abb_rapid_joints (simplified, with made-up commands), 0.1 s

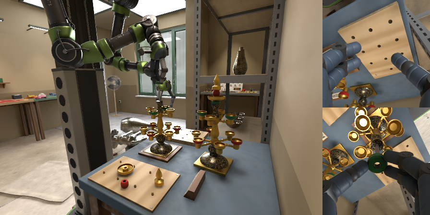R joints -44 3 111 -38 -100 -117, 402 3 321, -1 1 -100, -86 51 2, 19, tips 0 -19 144, 12 18 146, -12 17 146. L joints -3 -33 114 -36 -57 -100, 305 240 168, 18 -10 -98, 51 86 0, 40, tips 0 29 145, 12 -28 147, -12 -28 146. Torso joints 829. Base. Camera 748 -556 333, -51 84 -19, 86 51 -3
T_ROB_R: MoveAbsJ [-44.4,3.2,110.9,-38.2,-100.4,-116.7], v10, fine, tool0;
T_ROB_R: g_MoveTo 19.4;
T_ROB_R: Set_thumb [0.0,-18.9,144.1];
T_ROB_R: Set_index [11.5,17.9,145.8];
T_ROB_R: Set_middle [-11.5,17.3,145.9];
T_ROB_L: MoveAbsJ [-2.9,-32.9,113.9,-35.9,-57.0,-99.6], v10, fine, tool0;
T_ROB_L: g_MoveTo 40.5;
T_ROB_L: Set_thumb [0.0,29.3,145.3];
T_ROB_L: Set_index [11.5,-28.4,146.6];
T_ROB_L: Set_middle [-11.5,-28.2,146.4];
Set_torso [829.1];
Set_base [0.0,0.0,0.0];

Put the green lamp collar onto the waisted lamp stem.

T_ROB_R: MoveAbsJ [-44.5,3.1,110.4,-38.1,-100.0,-116.3], v20, fine, tool0;
T_ROB_R: g_MoveTo 5.0;
T_ROB_R: Set_thumb [0.0,-11.9,141.8];
T_ROB_R: Set_index [11.5,10.5,143.2];
T_ROB_R: Set_middle [-11.5,11.6,144.2];
T_ROB_L: MoveAbsJ [-2.8,-32.9,113.8,-35.9,-56.9,-99.7], v10, fine, tool0;
T_ROB_L: g_MoveTo 40.7;
T_ROB_L: Set_index [11.5,-28.6,146.6];
T_ROB_L: Set_middle [-11.5,-27.8,146.4];
Set_base [-0.1,-0.1,0.0];
